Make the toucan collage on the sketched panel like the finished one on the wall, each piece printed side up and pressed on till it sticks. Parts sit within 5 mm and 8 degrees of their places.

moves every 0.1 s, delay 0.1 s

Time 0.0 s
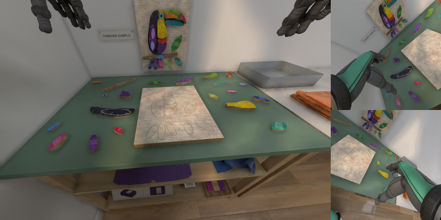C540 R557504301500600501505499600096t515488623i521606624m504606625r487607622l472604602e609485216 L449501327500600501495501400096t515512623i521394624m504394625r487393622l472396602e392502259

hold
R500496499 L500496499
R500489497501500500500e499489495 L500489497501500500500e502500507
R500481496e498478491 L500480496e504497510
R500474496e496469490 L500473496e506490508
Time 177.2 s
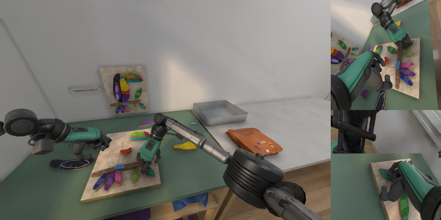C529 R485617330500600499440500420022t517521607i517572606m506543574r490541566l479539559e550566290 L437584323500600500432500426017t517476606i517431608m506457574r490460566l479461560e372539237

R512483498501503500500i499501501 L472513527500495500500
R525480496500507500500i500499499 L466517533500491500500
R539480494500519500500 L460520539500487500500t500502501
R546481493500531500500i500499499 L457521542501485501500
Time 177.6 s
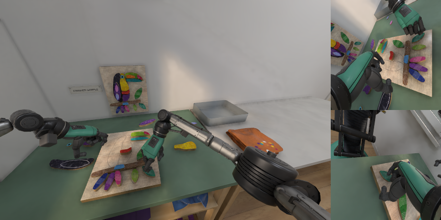C529 R490611329500600500437500422023t517521607i516574608m506543574r490541566l479539559e559565290 L426590333500600500437500422034t515487610i515419612m506457574r490460566l479461560e372541240

R551483492499539500500 L456522544501483501500
R552483491499541500500e573502466 L455522544501483501500
R552483491499541500500e569496460 L454522544501483501500
R552483491500541500500e563491456 L455521542501484501500
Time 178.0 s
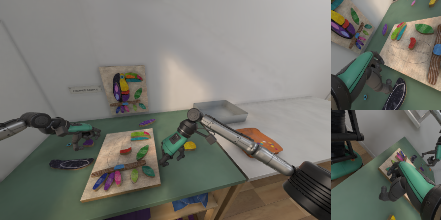C529 R507604326500600500410500456023t517521607i516573607m506543574r490541566l479539559e589568280 L411598349500600500454500411035t515487611i515419612m506457574r490460566l479461560e375546249

R553484491499541500500e557487451 L460519538501487501500
R554484491499542500500 L466516534501492501500
R554484491499542500500 L473512528501496501500
R554484491499541500500 L479509521
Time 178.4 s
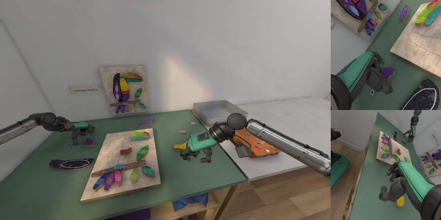C529 R529597323500600500401500514023t517521607i516573607m506543574r490541566l479539559e613562260 L393606366501600499472500404035t515487611i515419612m506457574r490460566l479461560e381552261

R554483491499540500500 L488504511
R554484491499537500500 L496501504
R550485492500526500500
R544486493500514499500
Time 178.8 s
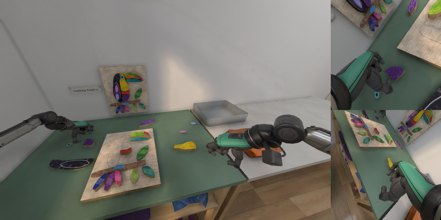C529 R555590318499600500430499571023t517521607i516573607m506543574r490541566l479539559e626549237 L386610373500600500474500403035t515487611i515419612m506457574r490460566l479461560e385554267

R536489495
R527491497499502500500
R515495498
R505498499500500500500
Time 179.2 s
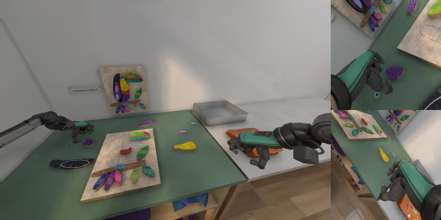C529 R570585316500600500440500580023t517521607i516573607m506543574r490541566l479539559e628539225 L386610373500600500474500403035t515487611i515419612m506457574r490460566l479461560e385555267

hold
hold
R500500500 L500510498500499500500
L500520496500498500500
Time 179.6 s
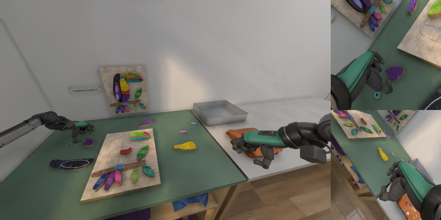C529 R571585316500600500440500580023t517521607i516573607m506543574r490541566l479539559e628538224 L386610373500600500474500403035t515487611i515419612m506457574r490460566l479461560e385554267

L500524497
L500520499
L500515500
L501509500
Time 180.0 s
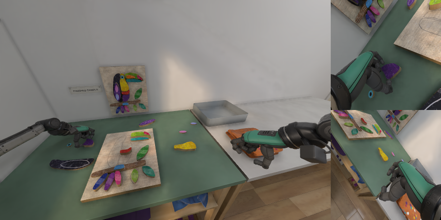C529 R571585316500600500440500580023t517521607i516573607m506543574r490541566l479539559e628538224 L386618372500600500476500403035t515487611i515419612m506457574r490460566l479461560e385557266

L500504499
L500501499
hold
hold
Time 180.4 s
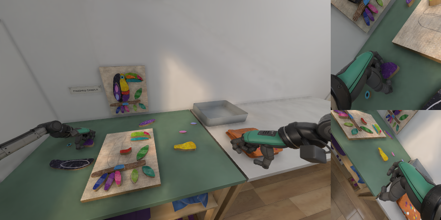C529 R571585316500600500440500580023t517521607i516573607m506543574r490541566l479539559e628538224 L387621372500600500476500403035t515487611i515419611m506457574r490460566l479461560e386558267

hold
Lt501497496i501503496
Lt501492496i501508496
Lt500497500i500501500
Lt499497500i500503500m500500498r500500498l500499498
Lt500497500m500500497r500500497l500500497
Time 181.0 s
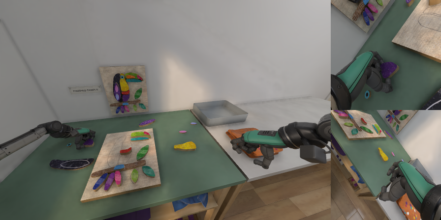C529 R571585316500600500440500580023t517521607i516573607m506543574r490541566l479539559e628538224 L387621372500600500476500403030t516484609i516421610m506457574r490460566l479461560e386558267

Li501504498m500500497r500500497
Lm500500497r500500497l501500497
Lm500500497r500500497
L500498500m500500497r500500497l501499498
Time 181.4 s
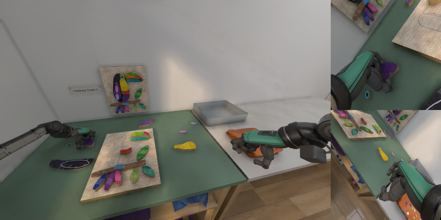C529 R571585316500600500440500580023t517521607i516573607m506543574r490541566l479539559e628538224 L387621372500600500476500403029t516484608i516423608m506456570r490460562l479461556e386558267

L500493500m500500497r500500497l500499498
L502487499e496492498
L513484494500503500500m500500497r500499498l500499498e492489493
L526484489500508499500
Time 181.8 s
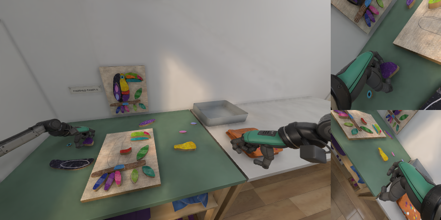C529 R571585316500600500440500580023t517521607i516573607m506543574r490541566l479539559e628538224 L387617372500600500476500403029t516484608i516423608m506456567r490460559l479460553e385557266

L538486483500520499500
L546488480500532500500m500499499r499499499
L552490478500540500500
L554491477499542499500
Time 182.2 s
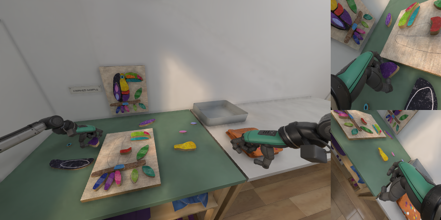C529 R571584316500600500440500580023t517521607i516573607m506543574r490541566l479539559e628538224 L403612364499600501445500416030t516484608i516423608m506456564r490459558l479459552e382554262

L555491477499542499500
L556492477499542499500
L556493476499543499500e514504519
L554494477499542499500e516502520
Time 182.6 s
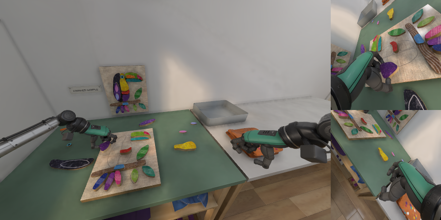C529 R571584316500600500440500580023t517521607i516573607m506543574r490541566l479539559e628538224 L426609354499600500408500462030t516484608i516423608m506455564r490458558l479459552e384556266

L550495479500535499500
L544498482500526499500
L535501485499515499500
L526503489
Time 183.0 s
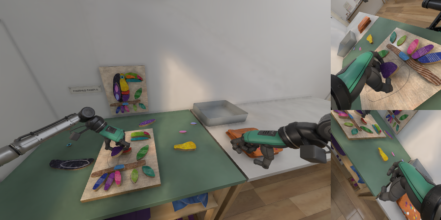C529 R571585316500600500440500580023t517521607i516573607m506543574r490541566l479539559e628538224 L445607346500600501400500506030t516484608i516423608m506455564r490458558l479459552e390558273

L514502493
L505501497500500500500
hold
hold
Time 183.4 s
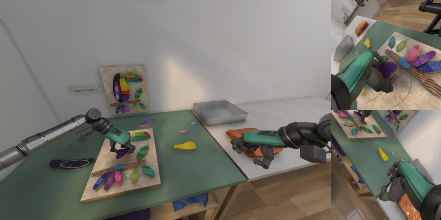C529 R571585316500600500440500580023t517521607i516573607m506543574r490541566l479539559e628538224 L451608344500600500400500508030t516484608i516423608m506455564r490458558l479459552e391559274

L500507501499498500500
L499514501499497500500
L499517501500497500500
L499514501
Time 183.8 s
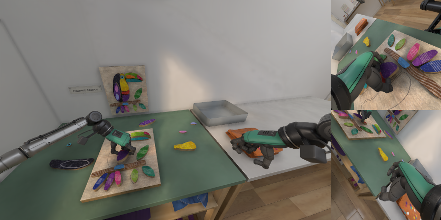C529 R571585316500600500440500580023t517521607i516573607m506543574r490541566l479539559e628538224 L450612344500600499400500506030t516484608i516423608m506455564r490458558l479459552e392560274

L500511499
L500507499
L500503500
L500501500
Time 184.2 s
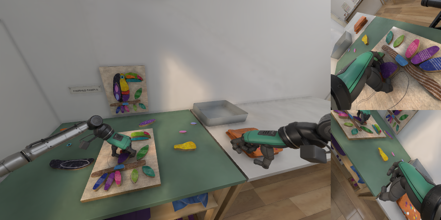C529 R571585316500600500440500580023t517521607i516573607m506543574r490541566l479539559e628538224 L450616344500600500400500505030t516484608i516423608m506455564r490458558l479459552e392562273

hold
hold
L500500500t501498500i500501500
Lt500500501i500501500
Lt500501502i500499502
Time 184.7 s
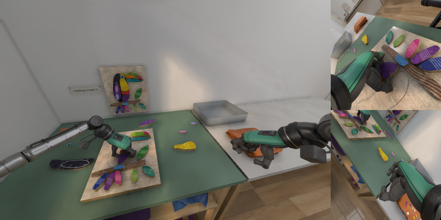C529 R571585316500600500440500580023t517521607i516573607m506543574r490541566l479539559e628538224 L450616344500600500400500505030t516484608i516422608m506455564r490458558l479459552e392562273

Lt499502503i499498503
Li500499503
hold
hold
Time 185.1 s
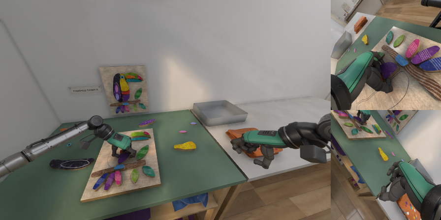C529 R571585316500600500440500580023t517521607i516573607m506543574r490541566l479539559e628538224 L450616344500600500400500505032t516485611i516421611m506455564r490458558l479459552e392562273

Li500499501
L500494500t500502502
L500482500
L495478500t500501500m500500502r500500501l500500501
L487486499i500499500m500501505r500502503l500501502
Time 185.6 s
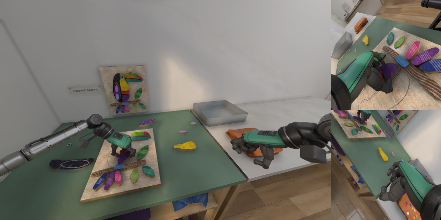C529 R571585316500600500440500580023t517521607i516573607m506543574r490541566l479539559e628538224 L451613344500600500400500505034t516487613i516420613m506455564r490458558l479459552e392561273

L481497498m500501507r500501506l500502505
L479502498m500500506
L483505498t499501500i499499500m500500505r500500504l501501504
L492505499e497497497
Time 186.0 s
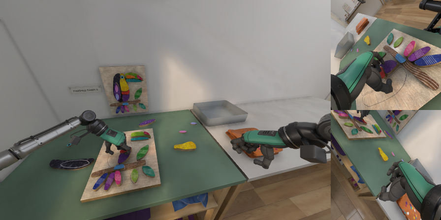C529 R571585316500600500440500580023t517521607i516573607m506543574r490541566l479539559e628538224 L444610344500600500400500505034t516487612i516419613m506456571r490460563l478461557e389560271

L498505500r500500502l501500502
L500503500
L500504500r500500501
L500504500
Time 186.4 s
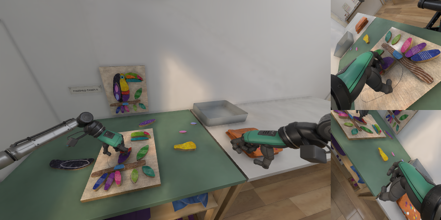C529 R571585316500600500440500580023t517521607i516573607m506543574r490541566l479539559e628538224 L442612344500600500400500505035t515488612i515419612m506456574r490460565l479461559e389559270

L500504499
Li500499501
hold
Li500498501
hold
L499500500t501495495i501504496
L500494500
